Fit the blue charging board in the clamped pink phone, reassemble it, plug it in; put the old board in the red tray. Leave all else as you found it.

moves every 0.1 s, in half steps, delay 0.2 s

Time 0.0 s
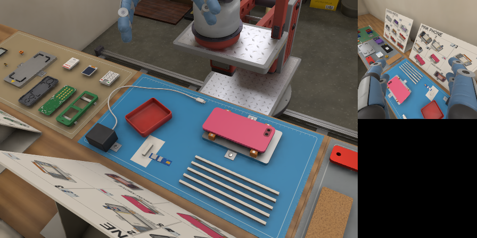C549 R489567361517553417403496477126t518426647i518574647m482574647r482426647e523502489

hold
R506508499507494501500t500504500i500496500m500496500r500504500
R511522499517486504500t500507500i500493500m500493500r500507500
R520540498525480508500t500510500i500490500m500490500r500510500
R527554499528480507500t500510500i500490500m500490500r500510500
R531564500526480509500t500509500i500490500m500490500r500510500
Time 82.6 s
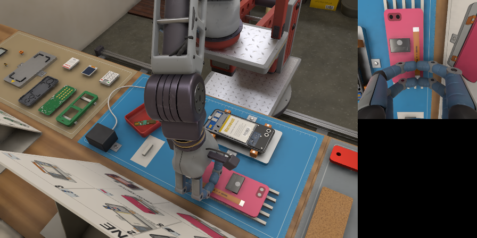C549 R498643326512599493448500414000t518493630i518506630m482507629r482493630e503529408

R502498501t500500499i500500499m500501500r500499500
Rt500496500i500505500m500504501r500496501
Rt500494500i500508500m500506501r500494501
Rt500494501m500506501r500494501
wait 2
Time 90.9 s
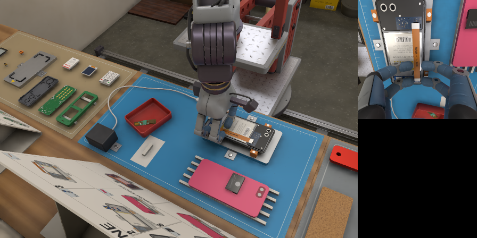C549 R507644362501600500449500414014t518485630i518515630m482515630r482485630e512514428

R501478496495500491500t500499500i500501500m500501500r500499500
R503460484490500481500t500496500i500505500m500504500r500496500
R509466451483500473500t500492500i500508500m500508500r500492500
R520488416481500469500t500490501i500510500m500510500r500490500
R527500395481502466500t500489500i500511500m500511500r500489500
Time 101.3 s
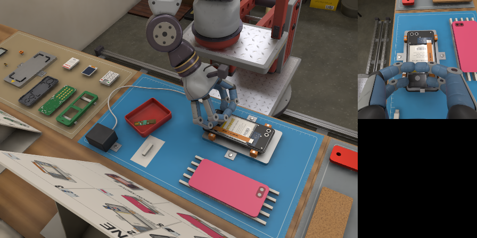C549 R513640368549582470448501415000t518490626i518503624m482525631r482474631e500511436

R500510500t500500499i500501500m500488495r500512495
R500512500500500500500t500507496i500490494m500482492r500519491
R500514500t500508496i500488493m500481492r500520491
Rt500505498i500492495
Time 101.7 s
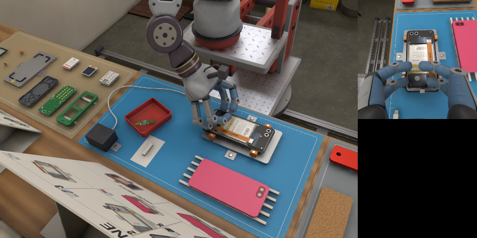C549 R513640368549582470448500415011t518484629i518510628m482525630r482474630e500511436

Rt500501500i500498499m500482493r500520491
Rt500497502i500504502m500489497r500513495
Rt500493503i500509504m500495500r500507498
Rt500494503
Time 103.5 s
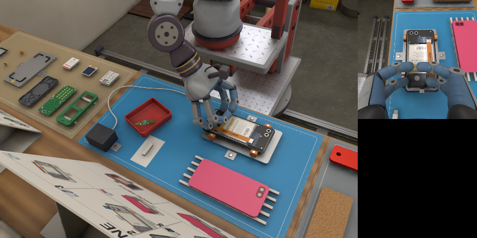C549 R513641368548582470448499414010t518484628i518510626m482524630r482474631e501511436

Rt500497500m500505501r500498500
hold
Rm500504502
Rm500504502
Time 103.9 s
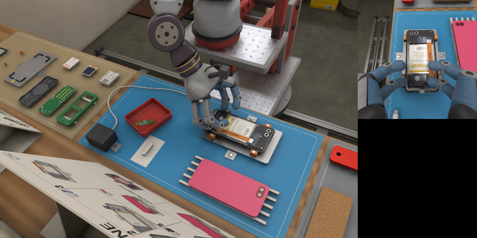C549 R513640368548582470448499414041t518471631i518528631m482528630r482471631e501511436

hold
Rm500504502
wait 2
R500496500501500498500m500504502
R500490500501500496500
R500480500
R500474500m500498499
R500480500
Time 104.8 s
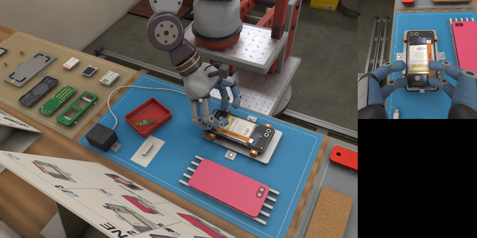C549 R513639368549582470448500415041t518471631i518528631m482531632r482471630e501511437

R500492500m500497499
hold
hold
R500492500
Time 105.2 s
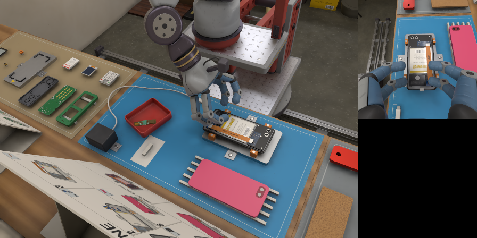C549 R513636368549582470448500415041t518471631i518528631m482530631r482471630e502509440

R500486500
R500488500
R500496500
hold
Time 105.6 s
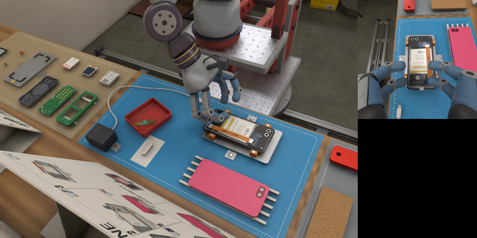C549 R513634368549582470448500415041t518471631i518528631m482529631r482471630e502509441

hold
Rt500499502i500502502m500502502r500498502
Rt500490509i500512510m500511510r500489510
Rt500476515i500528516m500528516r500472516
Rt500465514i500534514m500534514r500466514
Rt500470507i500528506m500529506r500471506
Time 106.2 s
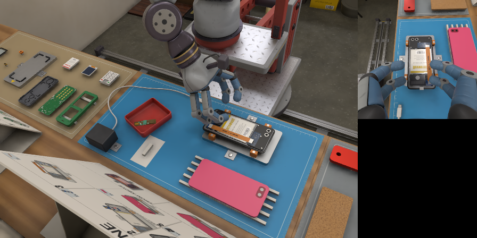C549 R513634368549582470448500414055t518465637i518536637m482536638r482464637e502509441

Rt500480500i500519500m500519500r500481500
Rt500490498i500510499
hold
hold
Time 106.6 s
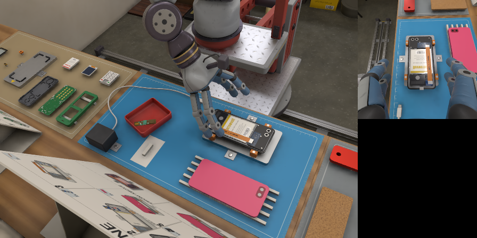C549 R513634368549582470448500414125t518430647i518571647m482572647r482429647e502509441

hold
hold
R500498482505500507500t500506500i500496500m500496500r500505500
R498498462510500516500t500510500i500493500m500493500r500508500
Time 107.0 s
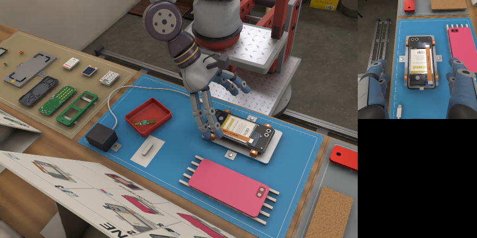C549 R513634368549582470448500414126t518426646i518574647m482574647r482426646e502509441

R497500438513500521500t500512500i500490500m500491500r500510500
R495502421515502526500t500510500i500490500m500490500r500510500
R495504408517502527500t500507500i500490500m500490500r500510500
R495504402516500528500t500505500i500490500m500489500r500511500
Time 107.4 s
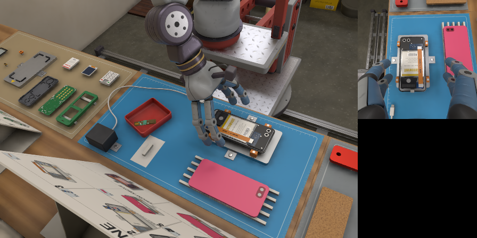C549 R512634359540589476448500415111t518438647i518565647m482565647r482436646e504510438

R493504398516500528500t500504500i500496500m500496500r500505500
R493504401516500528500t500505500i500496500m500496500r500504500
R494510410518502528500t500496500i500497500m500497500r500504500
R496516427517502527500t500504501i500485500m500485500r500516500
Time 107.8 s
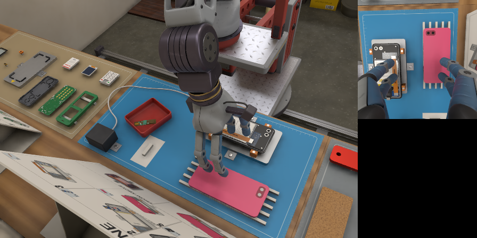C549 R511634339521597487448500415094t518445647i518555647m482555647r482446646e507516424

R498526455514500524500t500499500i500499500m500499500r500501500
R501528480510500519500t500504499i500501499m500501499
R501520496505500512500t500501499
R501506498i500502500m500502500
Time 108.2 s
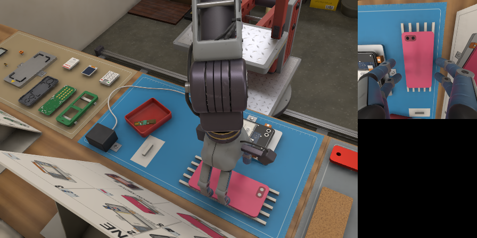C549 R510638327505600498448501415084t518447647i518547647m482547647r482455647e511527409

hold
R500502500r500499500
hold
hold
R500510500
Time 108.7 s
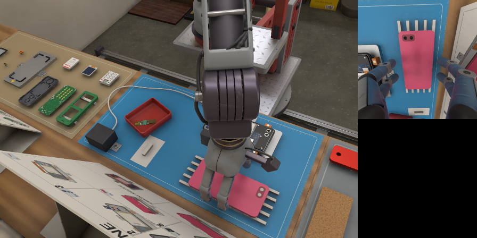C549 R510640326500600500448500415088t518448646i518552647m482552647r482449646e513529407

R500522500
R502526501
R502520501
R501512498
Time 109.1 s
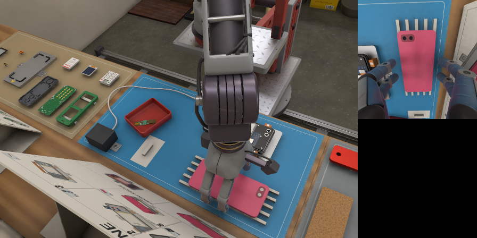C549 R510643326500600500448500415088t518448646i518552647m482552647r482448647e513530406

hold
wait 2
R500502500
R500506500
R499508502
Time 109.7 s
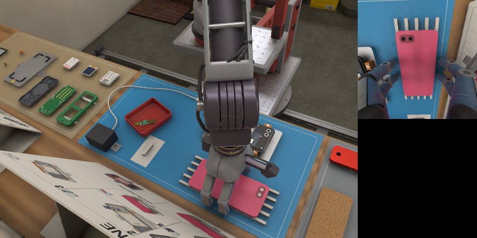C549 R510645326500600500448500415088t518448646i518552647m482552647r482448647e513531404

R499508502
R500508500
R500500500
hold
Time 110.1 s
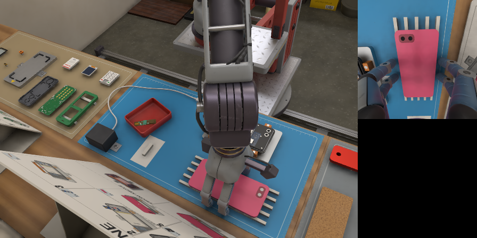C549 R510646326500600500448500415088t518448646i518552647m482552647r482448647e513531404

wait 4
R500496500t500502500i500499500m500499500r500502500
R500494500t500506500i500495500m500495500r500506500
R500494500t500509500i500492500m500492500r500509500
Rt500509500i500491500m500496500r500505500
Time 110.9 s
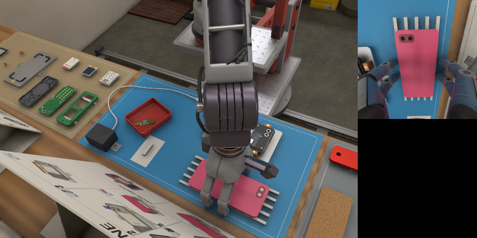C549 R510646326500600500448500415088t518448646i518552647m482552647r482448646e513531404

Rt500501500i500495500m500496500r500505500
Rt500494500i500501500m500495500r500504500
Ri500501500
Rt500501500i500496500m500496500r500505500
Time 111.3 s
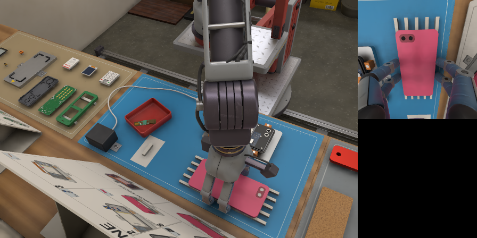C549 R510645326500600500448500415074t518456646i518546647m482546647r482455646e513531404

Rt500508500i500488499m500490499r500512499
Rt500513499i500481498m500483498r500518498
Rt500511499i500482498m500482498r500519498
hold
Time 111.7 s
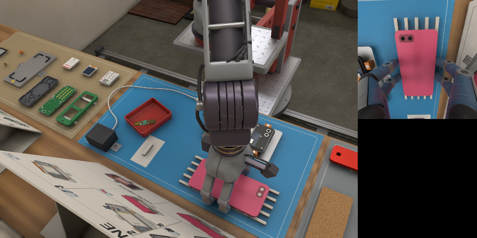C549 R510645326500600500448500415077t518453647i518545647m482545647r482456647e513531404

hold
R500498500
R500496500
R500494500
R500490500
R500486500
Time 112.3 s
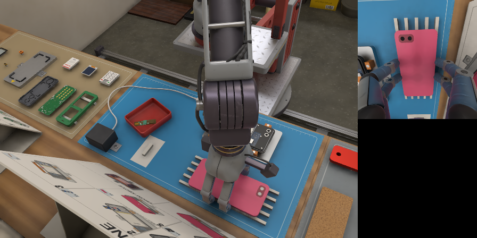C549 R510645326500600500447500415071t518456646i518543646m482544646r482457646e513531405

R500484500
R500480500
R500476500
R500484500
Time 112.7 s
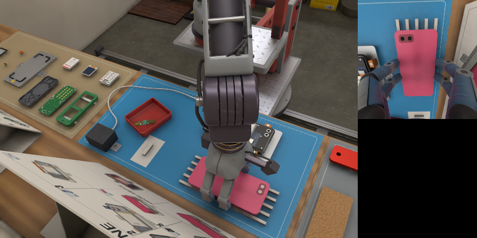C549 R510643326500600500448500415071t518456646i518543646m482544646r482457646e513530406

hold
R500500500
hold
R502498501
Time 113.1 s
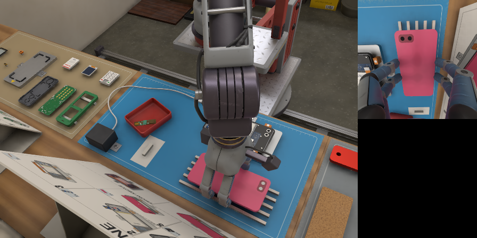C549 R510639326500600500448500415071t518456646i518543646m482544646r482457646e513529407

R504492514
R509484530
R515486557
R520494579
R525498596
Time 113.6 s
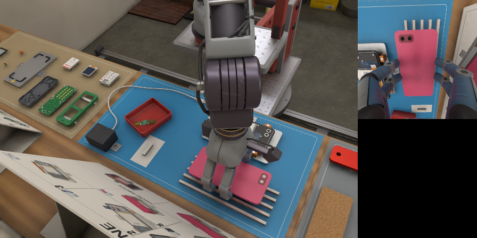C549 R511637330500600500448500415071t518456646i518543646m482544646r482457646e513526410

R527500600
R528500595501502498500
R524500584
R517508561
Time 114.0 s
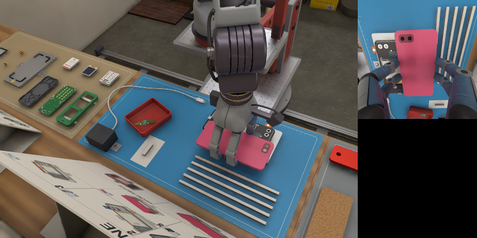C549 R515637347500600499448499415071t518456646i518543646m482544646r482457646e516517422

R509518536
R503516515
hold
R500500500
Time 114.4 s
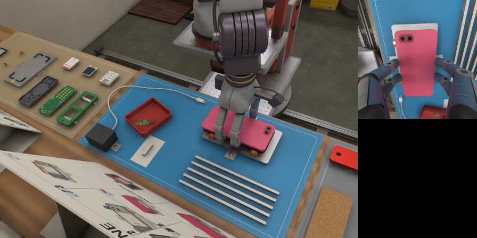C549 R519640361500600500447500415071t518456646i518543646m482544646r482457646e517513430

R500500500
Rt500511500i500480498m500479498r500522497
R500504500t500513499i500476497m500476497r500525496
R500506500t500518498i500470495m500470495r500531494
R500508500t500531493i500455486m500454486r500547485
R501506498t500536490i500449481m500448481r500554479
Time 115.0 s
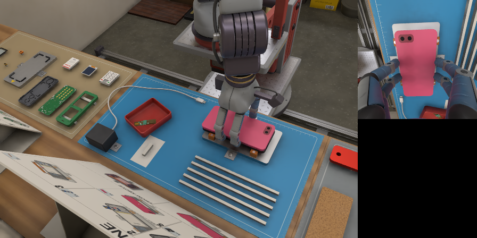C549 R519640361500600500447500415071t518456647i518543647m482543647r482457646e517513430

R500508500i500448480
R500508500
R500510500m500448481
R500514500
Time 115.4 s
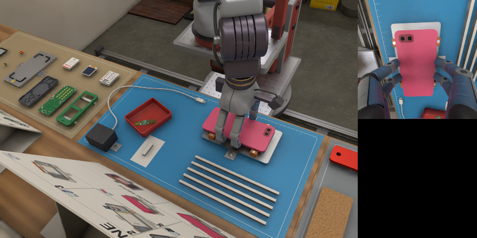C549 R519641361500600500447500415069t518457646i518542646m482543646r482458646e517513429

R500516500
R499518502
R499520502
R500522500
R500524500
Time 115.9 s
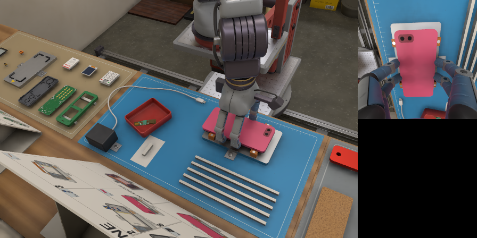C549 R519642361500600500447500415069t518457646i518542646m482542646r482458646e517513428

R500526500
R499526502
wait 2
R500514500
R500502500t500527495i500460489m500460489r500542489
R500502500t500509500i500485499m500485499r500515499
Rt500499500i500500501m500500501r500500501
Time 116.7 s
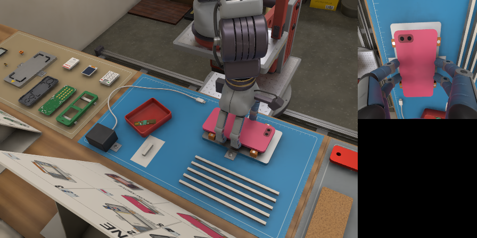C549 R519642361500600500447500415069t518457646i518542646m482542646r482457646e517514428

Ri500501500m500501500r500499500
hold
Rt500500499
Rt500498500i500502500m500502500r500499500
Rt500494500i500506500m500506500r500494500
Rt500493501i500509500m500508500r500492500
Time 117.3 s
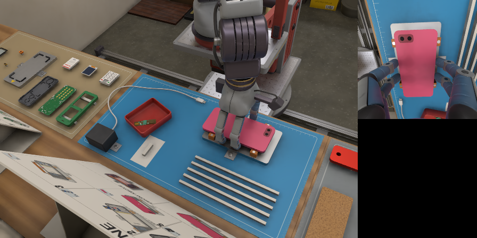C549 R519642361500600500447500415074t518454646i518544646m482545646r482455646e517514428

Rt500496501i500506500m500505500r500495500
Ri500502500r500499500
Rt500501500
hold
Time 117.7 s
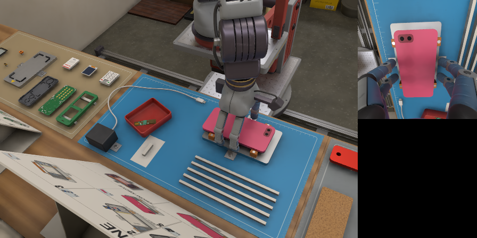C549 R519642361500600500447500415088t518448646i518552646m482551646r482448646e517514428

hold
hold
R500476500
R500456500
R500462500
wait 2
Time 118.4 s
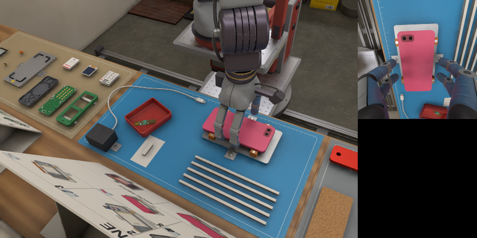C549 R519638361500600500447500415087t518449646i518552646m482551646r482449646e517512431

hold
Rt500499500i500501500r500499500
Rt500493501i500506501m500506501r500493501
Rt500485502i500514502m500515502r500485502
Rt500481500i500519500m500519500r500481500
Rt500488500i500516499m500516499r500485499
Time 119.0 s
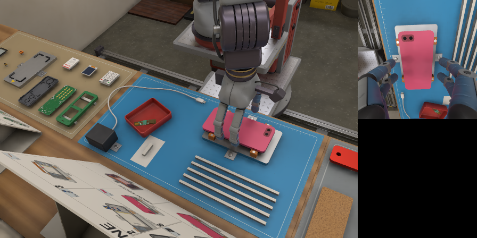C549 R519636361500600500447500415091t518447647i518553647m482553647r482447647e517512432

Rt500491499
Rt500496499
Rt500498499r500499500
hold
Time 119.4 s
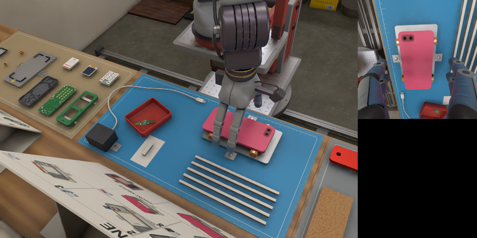C549 R519636361500600500447500415126t518426647i518574647m482574647r482427647e517512432

R499498502t500504500i500496500m500496500r500504500
R496496505502502501500t500508500i500493500m500493500r500507500
R494494508502502504500t500510500i500490500m500490500r500510500
R491496511t500511500i500490500m500490500r500510500
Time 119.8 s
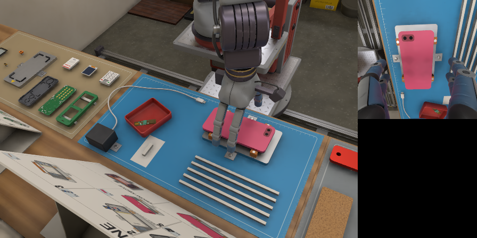C549 R519636361500600500447500415126t518427647i518573647m482573647r482427647e517512432

R489498517500500503500t500508500i500489500m500490500r500510500
R483502520502500501500t500506500i500489500m500489500r500511500
R482502522503500503500t500505500i500489500m500489500r500511500
R482502524t500505500i500489500m500489500r500511500
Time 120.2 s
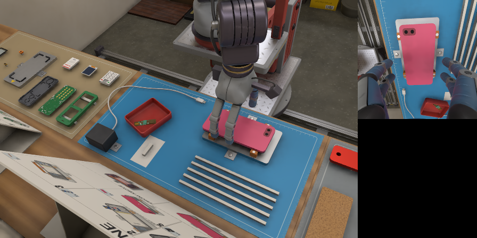C549 R517635364498600501446500416104t518440647i518560647m482561647r482440647e517511434

R481500529502500504500t500506500i500489498m500489498r500511498
R477500531t500507500i500489493m500489493r500511493
R475502531502502504500t500508500i500489489m500489489r500511489
R475502531t500509497i500489486m500489486r500510486
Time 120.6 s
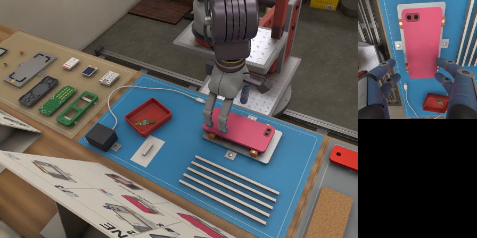C549 R513635370496600502446500416081t518448647i518545646m482545646r482455646e516510437

R476502532503500503500t500509494i500490490m500490490r500510490
R476500532503500503500t500509491i500490495m500490495r500510495
R476502532t500509488i500490498m500490498r500510498
R476502532500502503500t500509489i500489499m500489499r500510499
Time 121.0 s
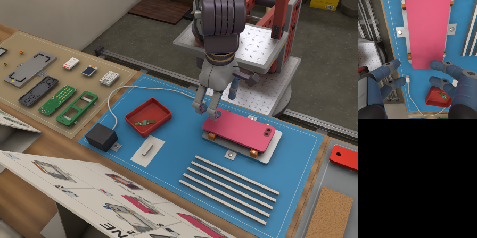C549 R508636376495600504445500416055t518460643i518530631m482531631r482469631e514508441

R476502532502502504500t500509494i500495500m500495500r500506500
R476502532t500507498i500495500m500495500r500505500
R476502532503500503500t500506499
R475500534t500505500
